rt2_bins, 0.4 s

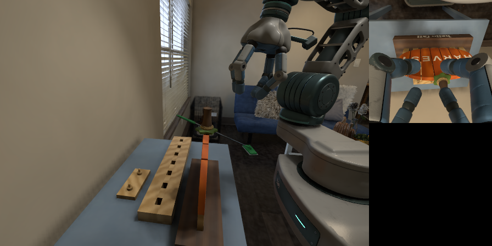R 257 -94 334, 22 8 -97, 71 67 22, 48, tips 0 -33 157, 33 0 157, 0 33 157, -34 0 158. Base. Camera 374 371 405, 9 -94 -34, -100 -10 1

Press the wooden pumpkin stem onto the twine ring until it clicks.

0 124 126 129 128 127 128 179 128 128 128 128 128 128 128 128 128 128 128 128 128 128 128
